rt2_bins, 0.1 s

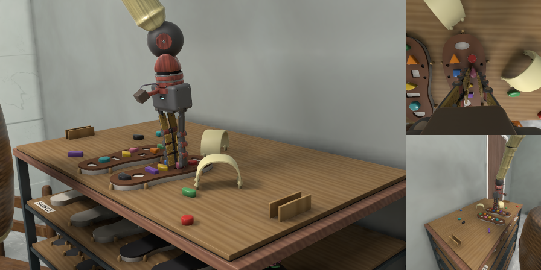R 459 -369 56, 7 -1 -100, -10 -100 0, 19. Base. Camera -280 -1153 369, 71 67 -24, 68 -73 -3

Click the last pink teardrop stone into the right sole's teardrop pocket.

0 127 129 128 128 127 128 236 128 128 128
